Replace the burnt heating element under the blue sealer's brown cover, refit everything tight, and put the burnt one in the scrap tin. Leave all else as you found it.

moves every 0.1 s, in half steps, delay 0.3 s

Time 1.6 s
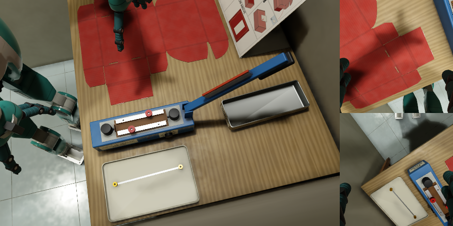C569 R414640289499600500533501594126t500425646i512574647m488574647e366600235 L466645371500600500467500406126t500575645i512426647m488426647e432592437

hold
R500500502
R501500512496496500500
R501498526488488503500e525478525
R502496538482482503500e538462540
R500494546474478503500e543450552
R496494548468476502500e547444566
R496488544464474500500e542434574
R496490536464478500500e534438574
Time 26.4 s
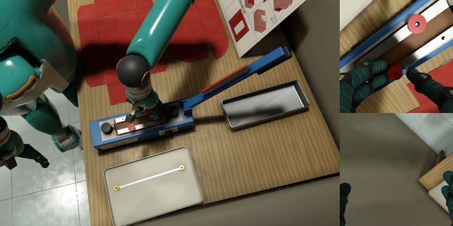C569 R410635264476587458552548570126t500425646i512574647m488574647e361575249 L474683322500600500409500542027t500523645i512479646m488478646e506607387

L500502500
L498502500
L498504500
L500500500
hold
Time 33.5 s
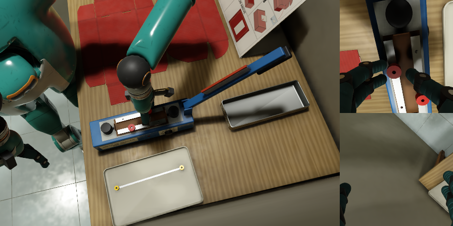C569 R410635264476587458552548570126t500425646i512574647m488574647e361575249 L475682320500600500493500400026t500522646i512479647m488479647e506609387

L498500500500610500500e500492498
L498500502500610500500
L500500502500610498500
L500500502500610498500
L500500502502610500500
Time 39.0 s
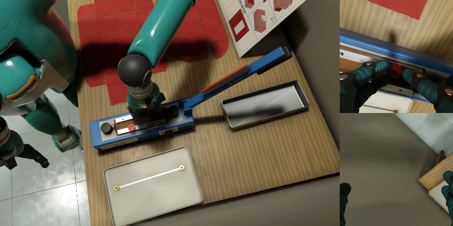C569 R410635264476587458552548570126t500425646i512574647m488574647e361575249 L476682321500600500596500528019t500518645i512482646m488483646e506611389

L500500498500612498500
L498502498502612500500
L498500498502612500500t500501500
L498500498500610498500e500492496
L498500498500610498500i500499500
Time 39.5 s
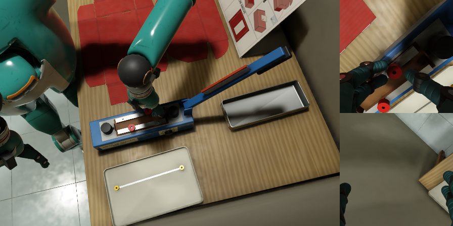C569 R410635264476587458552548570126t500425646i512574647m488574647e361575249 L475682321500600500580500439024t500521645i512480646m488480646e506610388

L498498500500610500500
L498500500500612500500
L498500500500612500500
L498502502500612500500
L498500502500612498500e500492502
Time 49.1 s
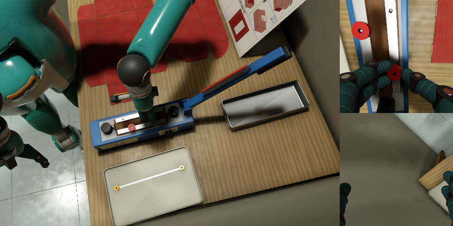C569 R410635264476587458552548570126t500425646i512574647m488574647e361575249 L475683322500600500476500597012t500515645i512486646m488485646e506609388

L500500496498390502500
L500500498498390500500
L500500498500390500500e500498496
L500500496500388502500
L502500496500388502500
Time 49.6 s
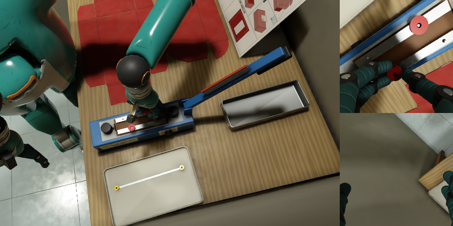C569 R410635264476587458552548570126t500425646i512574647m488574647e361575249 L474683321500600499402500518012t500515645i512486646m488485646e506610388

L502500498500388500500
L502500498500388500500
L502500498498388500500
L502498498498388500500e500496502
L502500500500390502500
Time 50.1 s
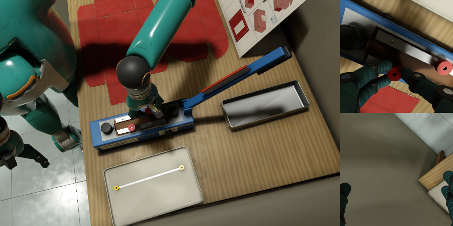C569 R410635264476587458552548570126t500425646i512574647m488574647e361575249 L474683321500600500434500425012t500514645i512486646m488485646e506611387

L502500500500388502500
L502500500500388500500
L502500500500390500500
L502500502498390500500e500498504
L502500502498388500500
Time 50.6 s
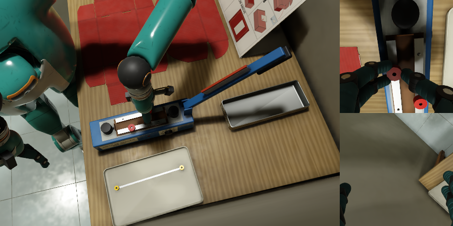C569 R410635264476587458552548570126t500425646i512574647m488574647e361575249 L475683321500600500532500405012t500514645i512486646m488485646e506611388

L500498502500388502500
L500500502500390502500
L500500502500388500500
L500498502500388500500e498498502
L500500500498388500500
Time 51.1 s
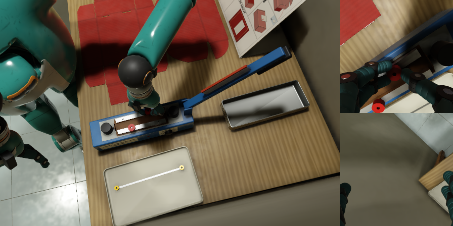C569 R410635264476587458552548570126t500425646i512574647m488574647e361575249 L475682321500600500598500479012t500514645i512486646m488485646e506612389

L498500500498396500500t500493498i500505498m500506498
L498498500500432502500t500498499i500502499m500502499
L500496500500480500500t500501500i500499500m500499500
L502496498500540500500t500502500i500498500m500497500
L502496498500586500500t500503500i500497500m500496500
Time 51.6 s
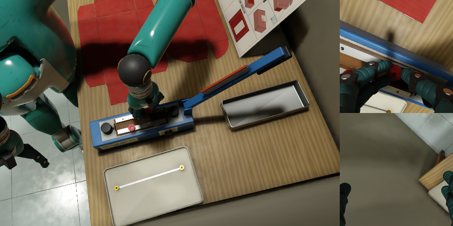C569 R410635264476587458552548570126t500425646i512574647m488574647e361575249 L475682322500600500572500569012t500515645i512486646m488486646e506613389

L502496498500608500500i500497500m500496500e500490494
L500498498500612498500t500502499m500498500
L500498498500610498500i500498500m500499500
L500500498502610498500t500502500m500499500
L500500498502612500500i500498500
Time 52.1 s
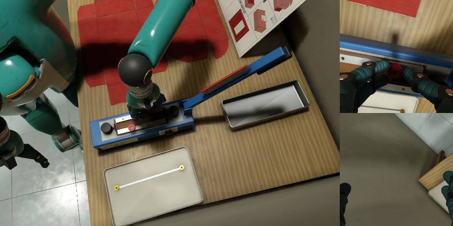C569 R410635264476587458552548570126t500425646i512574647m488574647e361575249 L476681321500600500598500518020t500519645i512482646m488481646e506611389

L498500498500612500500t500502501e500494496
L498500498500610500500
L498500498500612498500m500499500
L498500500500612498500
L498500500500610500500
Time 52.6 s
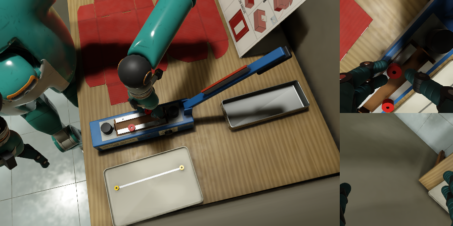C569 R410635264476587458552548570126t500425646i512574647m488574647e361575249 L475681321500600500573500432024t500521645i512480646m488480646e506611388

L498500500500610500500e500494498
L498500500500612498500
L498500502500612498500
L498500502500612500500
L498500502502612500500
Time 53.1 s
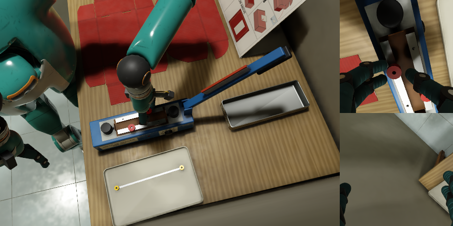C569 R410635264476587458552548570126t500425646i512574647m488574647e361575249 L475681320500600500479500402025t500521646i512479646m488479646e506610388

L498500502502610498500e500492498
L498500502500612498500
L500500502500612500500
L500502502500610500500
L502500502500612500500
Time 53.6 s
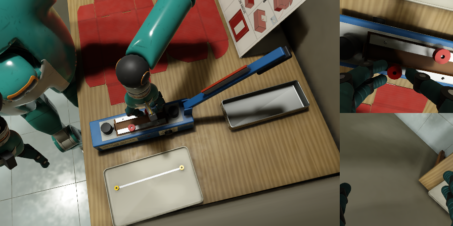C569 R410635264476587458552548570126t500425646i512574647m488574647e361575249 L474682321500600500405500469025t500521646i512479646m488479646e506610387

L502500502500612500500e500492504
L502500502502610498500
L502500502500612498500
L502502502500612500500t500499500i500502500m500502500
L502504500500610500500t500496499
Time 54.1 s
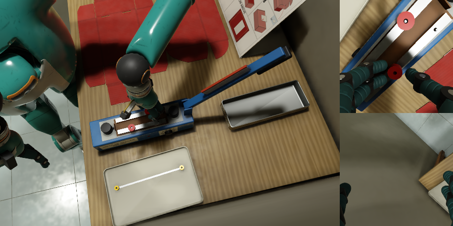C569 R410635264476587458552548570126t500425646i512574647m488574647e361575249 L474682322500600500432500573025t500521646i512479646m488479646e506608388

L502504500502604498500t500497500i500503500e500494496
L502502500500568498500t500495500i500504500m500504500
L500502498500528500500i500504500
L500504500t500495500i500504500m500504500
Lt500501500i500505500m500504500
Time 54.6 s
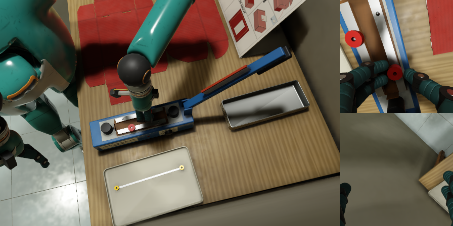C569 R410635264476587458552548570126t500425646i512574647m488574647e361575249 L475682322500600500517500599021t500519645i512481646m488481646e506608388

L500500500t500501500i500499500m500504500
Lt500496499i500502499m500501500
L500500500500492500500t500491497i500505498m500502499
L500500500500456500500t500488496i500507498m500505498
L498500500500416500500t500491497i500506498m500505498
L498500500500396500500
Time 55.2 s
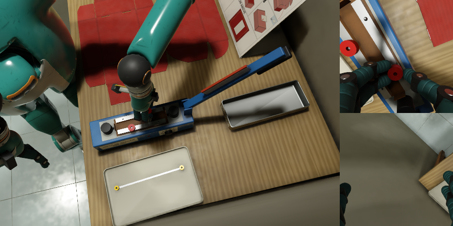C569 R410635264476587458552548570126t500425646i512574647m488574647e361575249 L475682322500600500528500596015t500516646i512484647m488485647e506608388

L498500498498392500500
L498500498498392500500i500507498m500505498
L498500498500392502500i500506498e500498496
L498500496500390502500t500491497i500507498
L498500496500390500500t500490496i500508497m500506498
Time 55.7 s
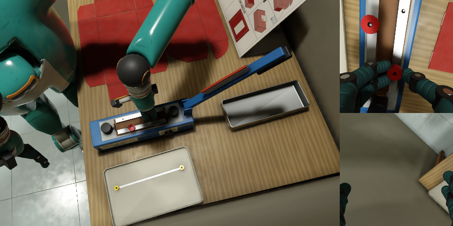C569 R410635264476587458552548570126t500425646i512574647m488574647e361575249 L475682322500600500449500586013t500515646i512485646m488485646e506609388

L500500498498392500500t500489495m500507497
L500500496498392500500i500508497
L502500496500392500500
L502500496500392502500t500490496e500498498
L502500498498392502500
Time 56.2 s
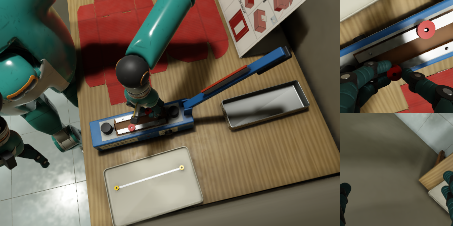C569 R410635264476587458552548570126t500425646i512574647m488574647e361575249 L474682321500600500400500503012t500515645i512485646m488486646e506610388

L502500498500392500500
L502500500500392500500
L502500500500390500500
L502500500500390500500
L502500500500392502500e500498500
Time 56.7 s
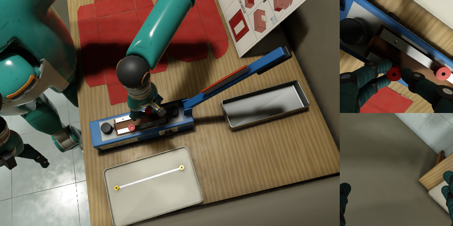C569 R410635264476587458552548570126t500425646i512574647m488574647e361575249 L474682321500600500444500417011t500514645i512486646m488485646e506611388

L502500500498392502500
L502500500500392500500
L502500502500392500500
L502500502500392500500
L502500502500392500500e500498502
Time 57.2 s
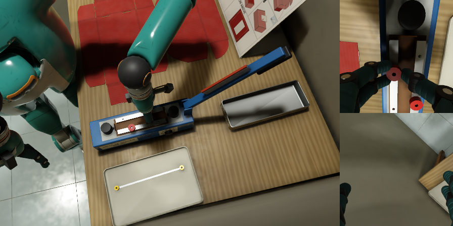C569 R410635264476587458552548570126t500425646i512574647m488574647e361575249 L475682321500600500531500405011t500514645i512486646m488485646e506611388

L500500502500392502500
L500500502498392502500
L500500502498398500500
L500500500500436500500
L500500500500478500500
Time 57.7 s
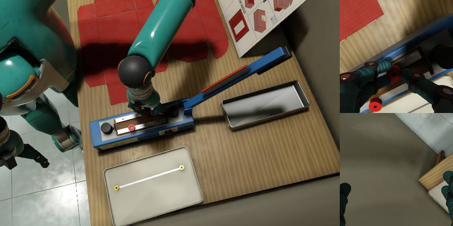C569 R410635264476587458552548570126t500425646i512574647m488574647e361575249 L475682321500600500599500485011t500514645i512486646m488485646e506612389

hold
L500500500500500500500
hold
L500496500
L500492500
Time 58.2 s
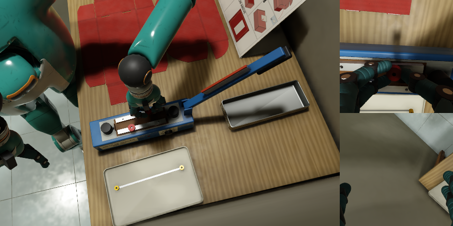C569 R410635264476587458552548570126t500425646i512574647m488574647e361575249 L475682321500600500597500524011t500514645i512486646m488485646e506613389

L500490500
L500490500
hold
hold
hold
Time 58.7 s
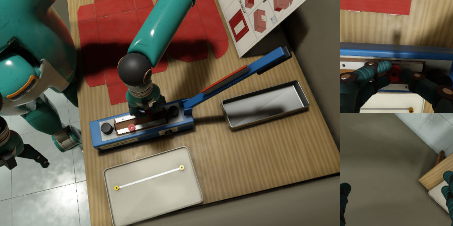C569 R410635264476587458552548570126t500425646i512574647m488574647e361575249 L475681321500600500597500524011t500514645i512486646m488485646e506612389

L503490490
L507482478500502500500
L514484459500504500500
L517492445500504500500
L525496431500506500500
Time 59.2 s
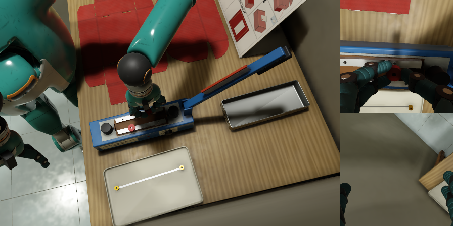C569 R410635264476587458552548570126t500425646i512574647m488574647e361575249 L476678319500600500597500523011t500514645i512486646m488485646e506611388

L528500421500506500500e497510432
L532502412500508500500
L532510410500508498500
L526534425498508498500
L517562449498508500500
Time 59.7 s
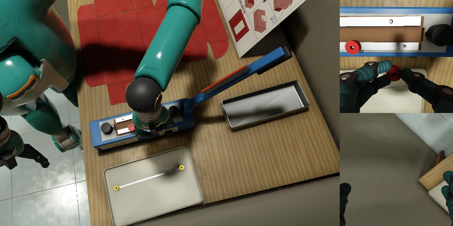C569 R410635264476587458552548570126t500425646i512574647m488574647e361575249 L482678302500600500598500519011t500514645i512486646m488485646e505614375

L511574473500506500500
L504572492500506498500
L500562500498506498500
L500550502
L500536500500502500500
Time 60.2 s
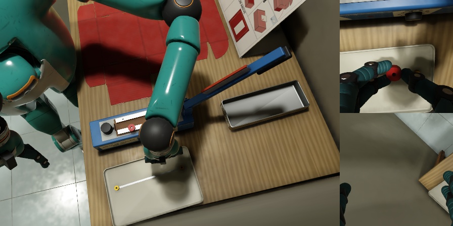C569 R410635264476587458552548570126t500425646i512574647m488574647e361575249 L487693288500600501599500511011t500514645i512486646m488485646e501624360

L500528500500502500500
L500518500
L500510500t500493498i500506498m500506498
L500504500t500498499i500502499m500502499
L500502500t500501500i500499500m500499500
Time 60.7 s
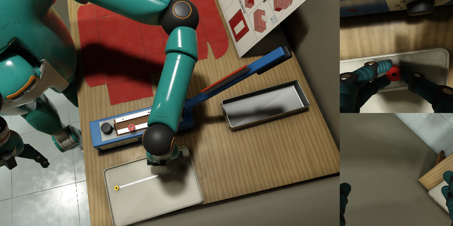C569 R410635264476587458552548570126t500425646i512574647m488574647e361575249 L487702288500600500600500509011t500514645i512486646m488485646e500628360

Lt500502500i500498500m500498500
Lt500503500i500497500m500497500
Lt500504500i500496500m500496500
Lt500505500i500495500m500494500
Lt500505500m500496500
